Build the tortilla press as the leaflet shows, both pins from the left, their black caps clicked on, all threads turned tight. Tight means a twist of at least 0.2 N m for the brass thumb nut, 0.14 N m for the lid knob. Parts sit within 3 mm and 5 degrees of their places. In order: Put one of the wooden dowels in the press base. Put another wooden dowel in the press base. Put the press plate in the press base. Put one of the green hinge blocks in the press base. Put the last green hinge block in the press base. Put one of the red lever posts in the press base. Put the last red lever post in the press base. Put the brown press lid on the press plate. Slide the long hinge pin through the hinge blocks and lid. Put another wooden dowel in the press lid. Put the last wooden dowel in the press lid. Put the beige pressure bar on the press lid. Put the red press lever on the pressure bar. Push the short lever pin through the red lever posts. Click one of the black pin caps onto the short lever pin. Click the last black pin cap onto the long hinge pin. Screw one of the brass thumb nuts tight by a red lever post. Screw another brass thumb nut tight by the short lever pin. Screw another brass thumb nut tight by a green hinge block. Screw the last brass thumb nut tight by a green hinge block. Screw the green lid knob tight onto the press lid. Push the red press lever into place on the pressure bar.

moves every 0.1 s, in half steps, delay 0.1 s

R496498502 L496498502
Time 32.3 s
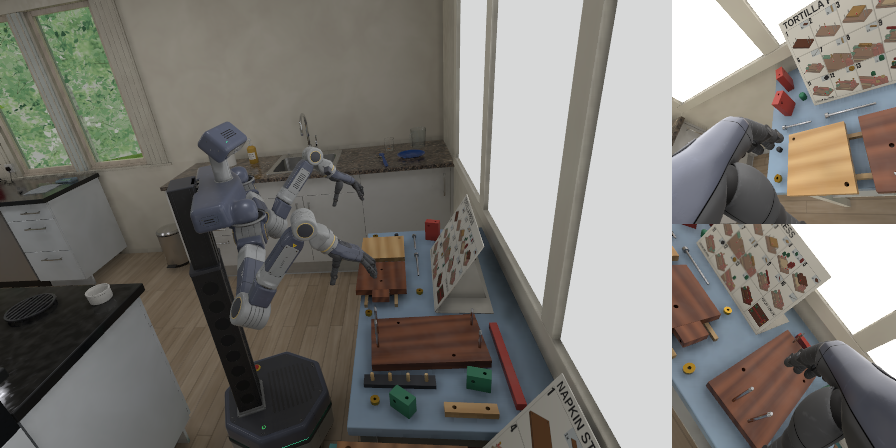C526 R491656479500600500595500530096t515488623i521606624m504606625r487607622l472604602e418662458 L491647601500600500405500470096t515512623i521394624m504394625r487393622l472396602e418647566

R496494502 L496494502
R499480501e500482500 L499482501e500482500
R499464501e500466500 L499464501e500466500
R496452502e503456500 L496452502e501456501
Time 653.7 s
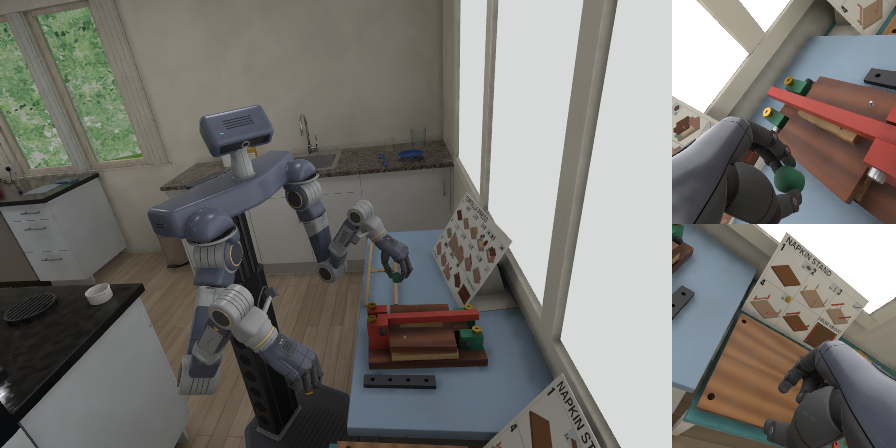C526 R463663391500600500595500470018t515524625i516569625m507544574r490540566l478539559e394672414 L525678502501600501415500552021t515471624i524435625m506435625r490457556l478458551e471689545

L497500395499512499500
L496500397499512499500
L496506400499512499500
L496520405499510499500
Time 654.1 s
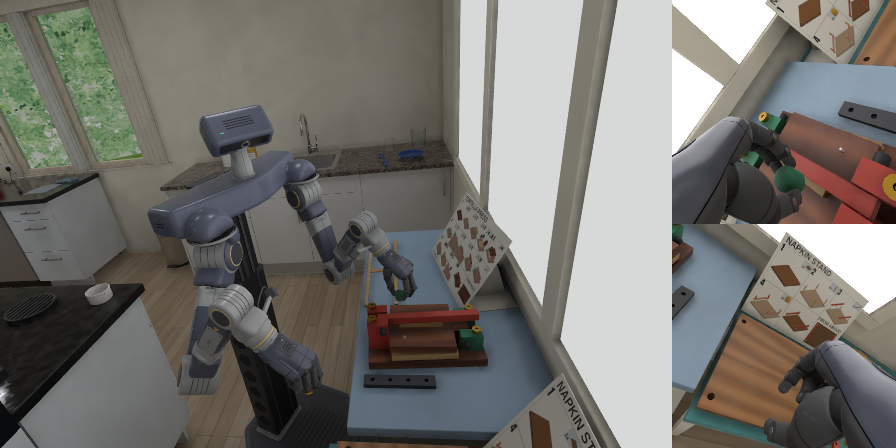C526 R463663391500600500595500470018t515524625i516569625m507544574r490540566l478539559e394672414 L524678476501600501421500561021t515471624i524435625m506435625r490457556l478458551e478685534

L498550435497508500500
L499576469
L498574493
L499554504
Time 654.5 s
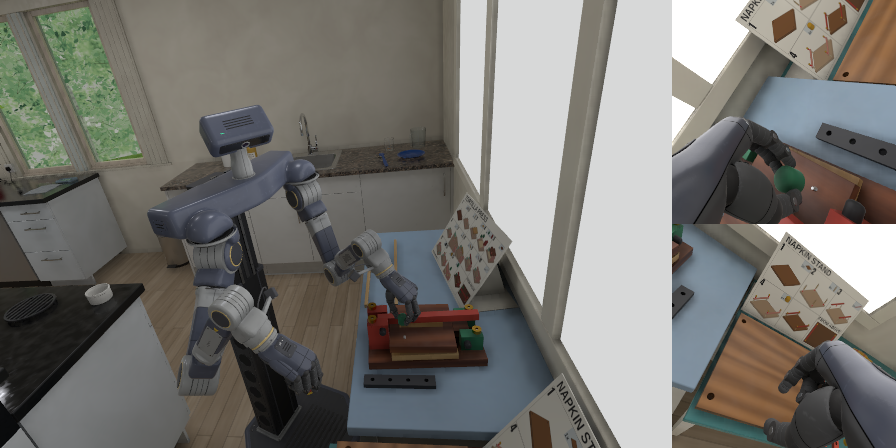C526 R463663391500600500595500470018t515524625i516569625m507544574r490540566l478539559e394672414 L524688463501600501424500564021t515471624i524435625m506435625r490457556l478458551e476685535

L500528506500500500500
hold
L500500503
hold
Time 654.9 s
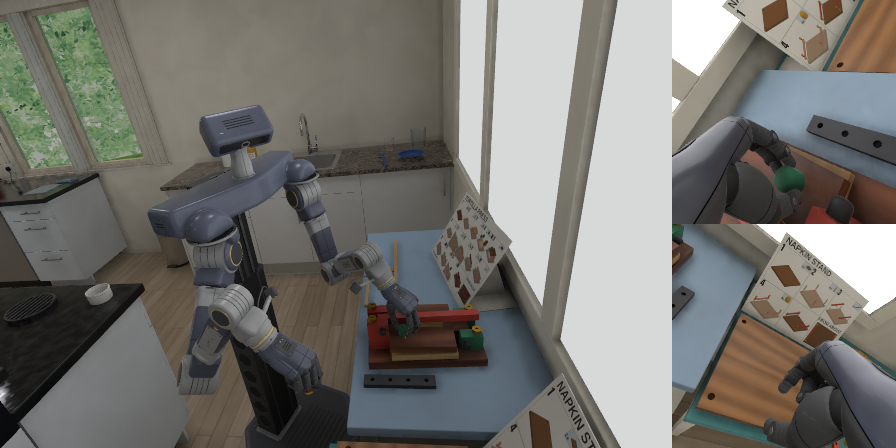C526 R463663391500600500595500470018t515524625i516569625m507544574r490540566l478539559e394672414 L524696463501600501424500564021t515471624i524435625m506435625r490457556l478458551e473687538

hold
hold
hold
L500498506
hold
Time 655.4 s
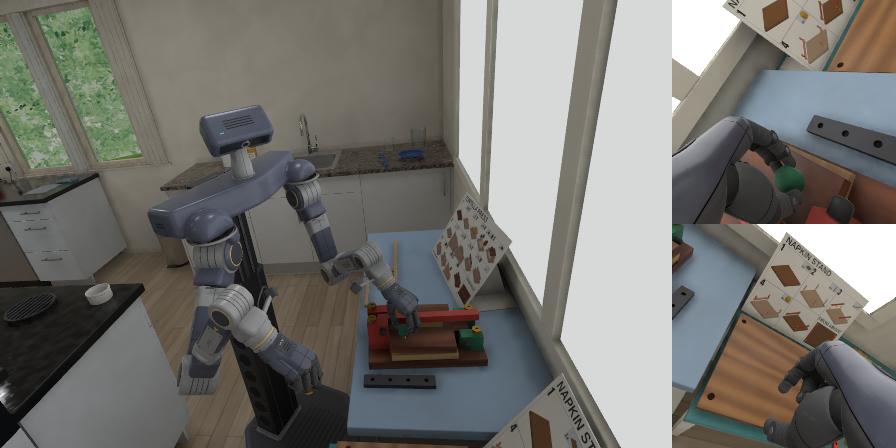C526 R463663391500600500595500470018t515524625i516569625m507544574r490540566l478539559e394672414 L524696463501600501424500564021t515471624i524435625m506435625r490457556l478458551e473687538

Lt502490497
hold
hold
L499506501499500499500
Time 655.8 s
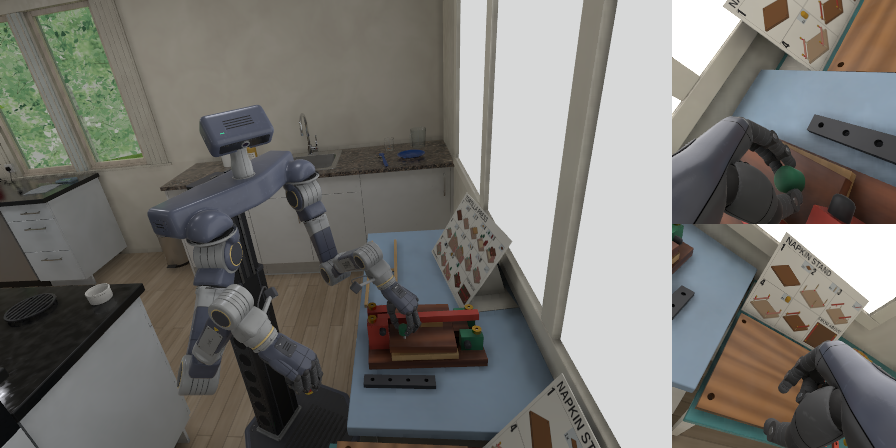C526 R463663391500600500595500470018t515524625i516569625m507544574r490540566l478539559e394672414 L524696464501600501424500564021t516471624i524435625m506435625r490457556l478458551e473687538

L500512500500500497500
L500514503500500497500
L500510503
L500510503
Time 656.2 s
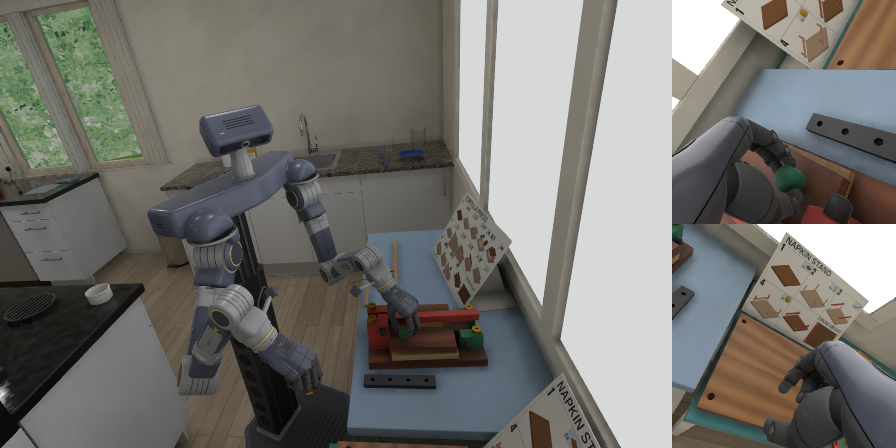C526 R463663391500600500595500470018t515524625i516569625m507544574r490540566l478539559e394672414 L524698464503600501424502564021t516471624i524435625m506435625r490457556l478458551e472688540

L500512503500508500500
L499508504500546500500
L499504504500588500500
L499502504500608500500
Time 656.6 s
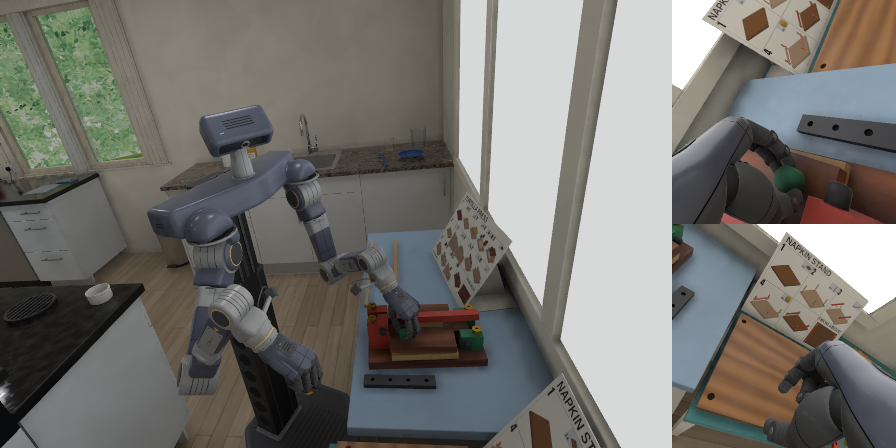C526 R463663391500600500595500470018t515524625i516569625m507544574r490540566l478539559e394672414 L524700464503600500441501580021t516471624i524435625m506435625r490457556l478458551e472688541

L500502503500612500500
L500502503500612500500t499490498
L500500503499612501500
L500500503500612503500
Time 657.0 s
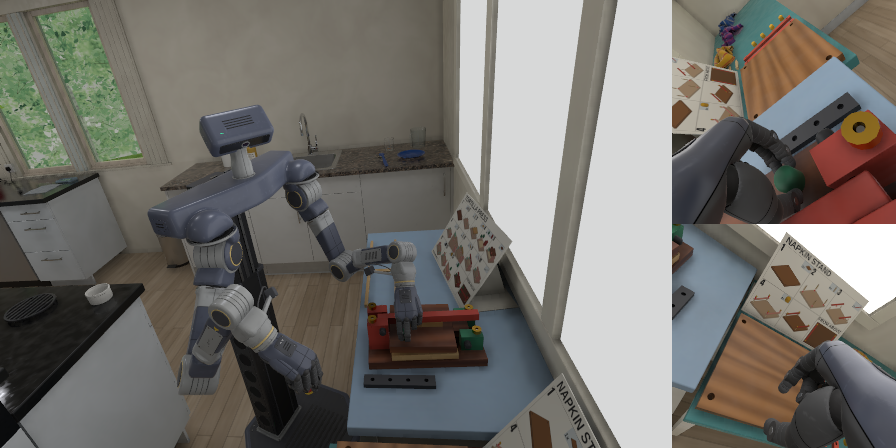C526 R463663391500600500595500470018t515524625i516569625m507544574r490540566l478539559e394672414 L525700464502600498530501596021t516471624i524435625m506436625r490457556l478458551e487682538

L500500503500612500500
L500500503500612500500
L501500501500604500500
L500500503500564500500
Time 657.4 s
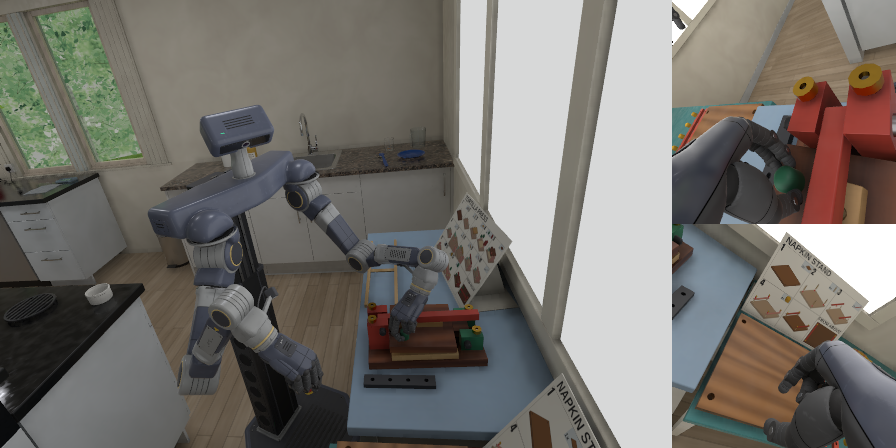C526 R463663391500600500595500470018t515524625i516569625m507544574r490540566l478539559e393672414 L525700464500600498586501551021t516471624i524435625m506436625r490457556l478458551e500671531

L500500503499522499500
L500500503499504499500
hold
hold
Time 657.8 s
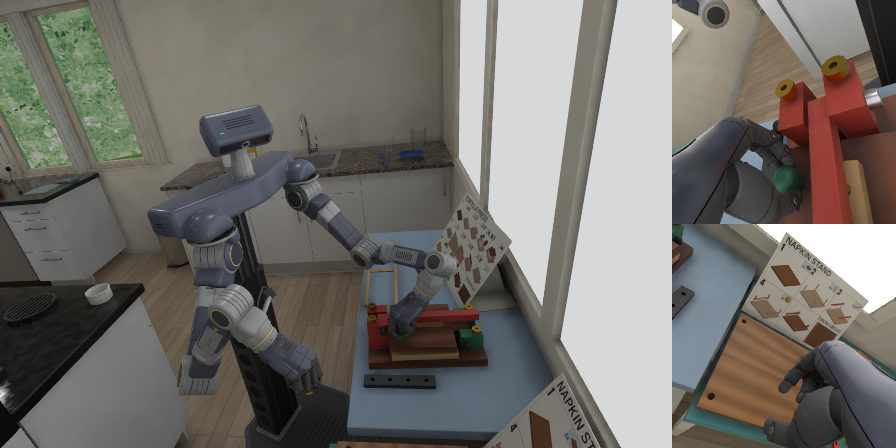C526 R463663391500600500595500470018t515524625i516569625m507544574r490540566l478539559e393672414 L525700464499600498594501534021t516471624i524435625m506435625r490457556l478458551e504665526

L501498493503452500500t499492498i499504499m500504499
L504496484506406500500t500497500i500501500m500501500
L503496491503390500500t500501500i500499500m500499500
L500498500500388500500t501502500i500498500m500498500
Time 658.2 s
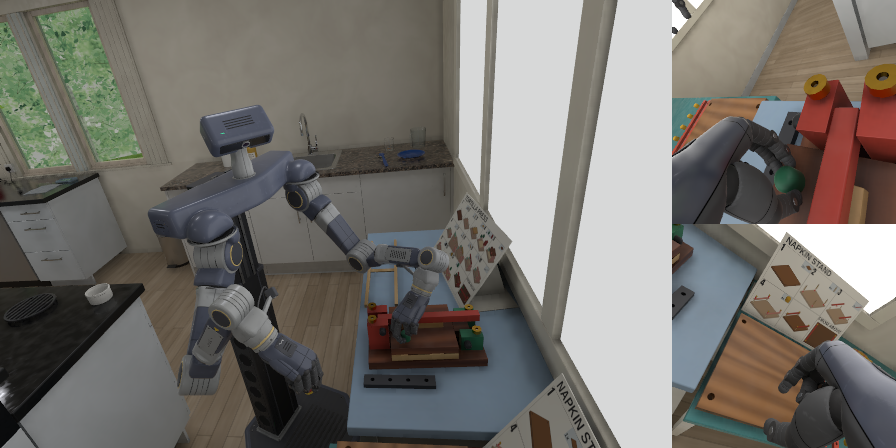C526 R463663391500600500595500470018t515524625i516569625m507544574r490540566l478539559e394672414 L526700462500600501570500571022t515472625i524435625m506435625r490457556l478458551e500670530

L497498503500388500500t501502500i500497500m500497500
L496498502500388500500
L496498502500390500500t500501500i500499500
L496500502500390500500t499494500i500504500m500504500r500503510l501503509
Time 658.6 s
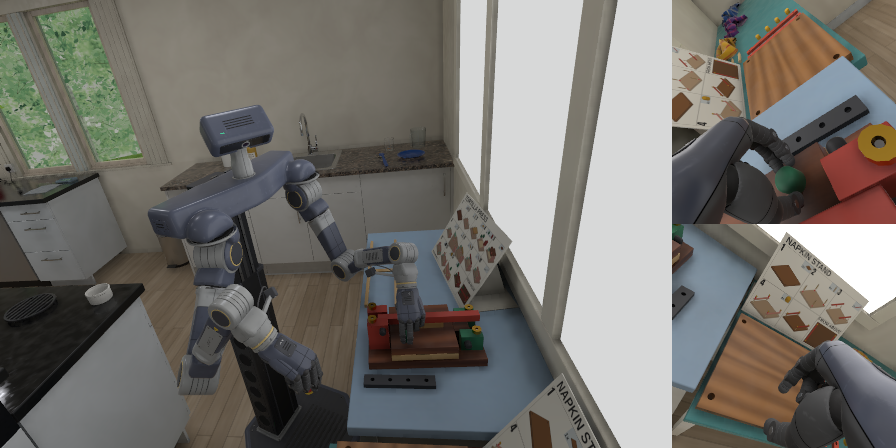C526 R463663391500600500595500470018t515524625i516569625m507544574r490540566l478539559e393672414 L525700462500600501484499599027t516474625i524432625m506432625r490457556l478458551e481685539

L497500503500388500500m500505500
L497498500499396499500i500504500m500505500
L497498500499436499500t501497499i499500500m500502499l500500502
L499500501500484500500t502493498i499502499m500504498r500499499l500500499
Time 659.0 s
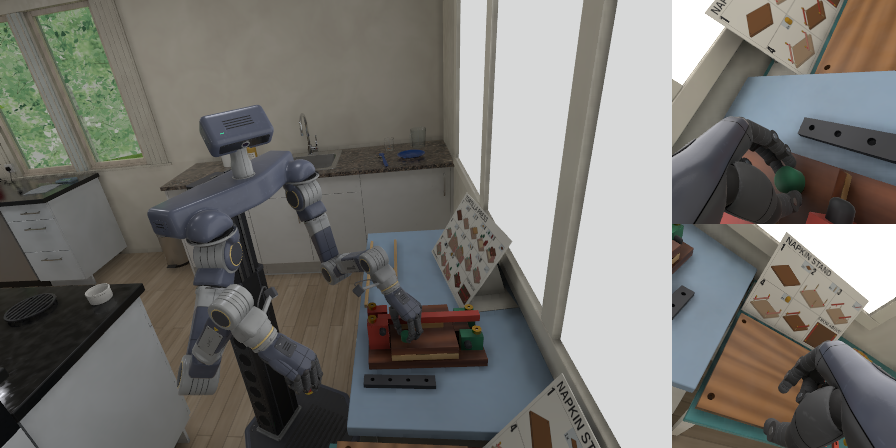C526 R463663391500600500595500470018t515524625i516569625m507544574r490540566l478539559e394672414 L525699461500600499424500566023t514472625i524435625m506434626r490460566l479461560e474687539

L500500503503542500500t503488497i499503499m500505497r500500497l501500497
L500500503503588500500t503493498i500502499m500504498
L500500503500608500500t501492498r500500497l501499497
L500498503497612500500t500491498i500504500r500500497
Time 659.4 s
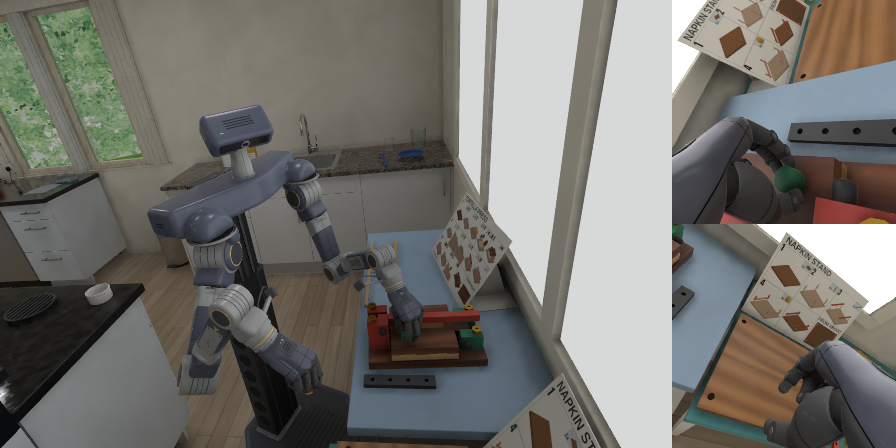C526 R463663391500600500595500470018t515524625i516569625m507544574r490540566l478539559e394672414 L525700462500600501458499591022t516471625i524434625m506435625r490460563l479461557e476687540

L500498503497612500500t499490497i499504499m500504498l500500498
L500498500500612500500t499489497i499505499m500505499r500500497l500500498e573456467
L500498500500614500500t499488497l500500498
L500498500499614501500t499491498i500504499m500504499
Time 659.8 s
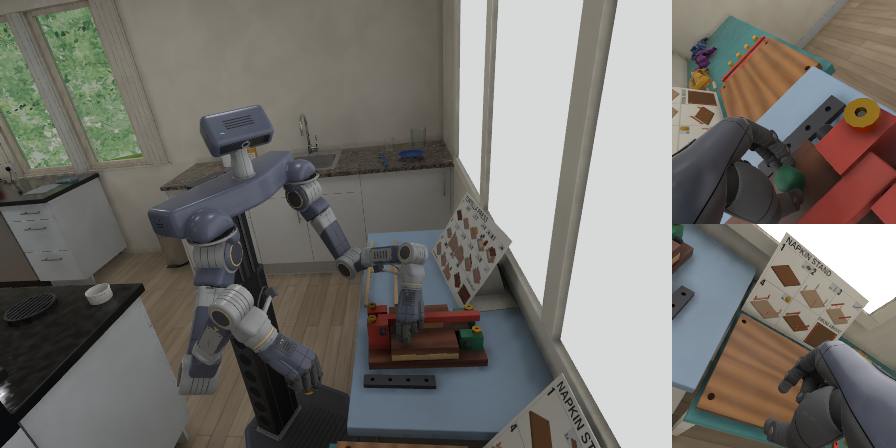C526 R463663391500600500595500470018t515524625i516569625m507544574r490540566l478539559e394672414 L526700462500600501549499587021t516471624i524435625m506435625r490460559l479460554e493677534

L500498500500612500500t500497499i500501500m500501499r500500501l500500501
L500498500500596500500t500501500i500499500m500499499
L499498501500518500500t499502500i500498500m500497500
L497498503500436500500t499503500i500498500m500497500
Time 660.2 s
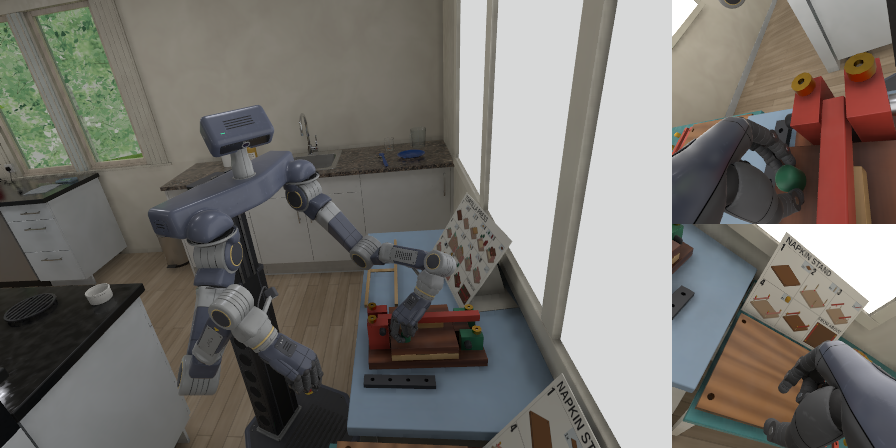C526 R463663391500600500595500470018t515524625i516569625m507544574r490540566l478539559e393672414 L526700461500600500587500549025t517473625i524433625m507434625r490460560l478460555e503666526

L496500507500396500500m500498500
L496500507500388500500
L496500504500388500500
L497498500500390500500t500501500r500500502l500500502
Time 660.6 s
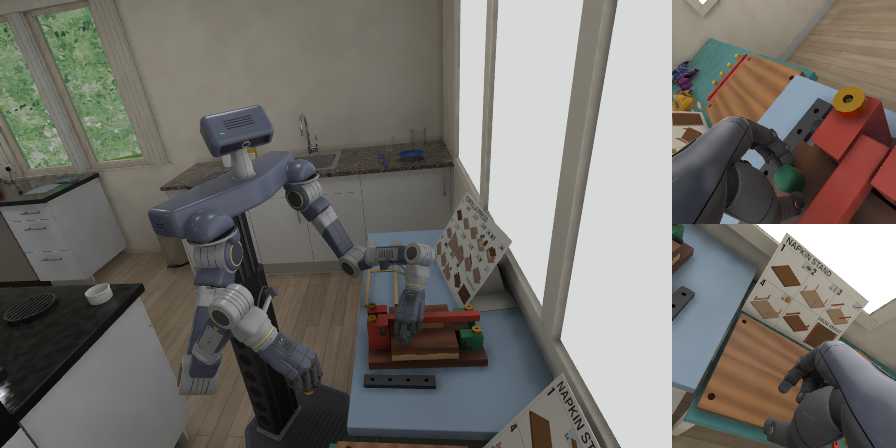C526 R463663391500600500595500470018t515524625i516569625m507544574r490540566l478539559e393672414 L526700462500600501535500594028t516474625i524431625m507432625r490460560l478460555e493678535

L497498500500390500500
L497498500500388500500t499495500i500505500m500503501r500500505l500501504
L496498502500388500500m500504501
L496498502499398499500t499495500i500506500m500504500
